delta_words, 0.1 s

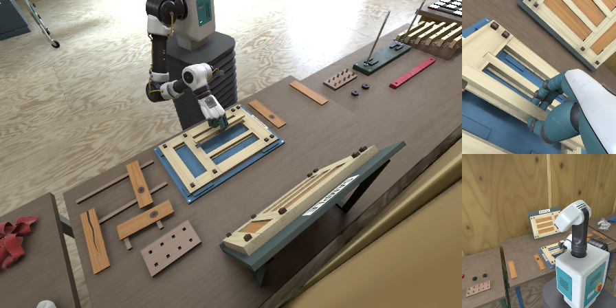R -87 670 668, 4 100 -5, 58 -7 -81, 15, tips 15 33 124, 24 63 125, 6 63 125, -10 43 56, -22 42 51. Base. Camera 1560, -5 79 61, 100 6 0

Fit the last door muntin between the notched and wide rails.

R down 11 tipaway 0 close 14t501517494i499493497m500490496r500499500l500500500 B500500500
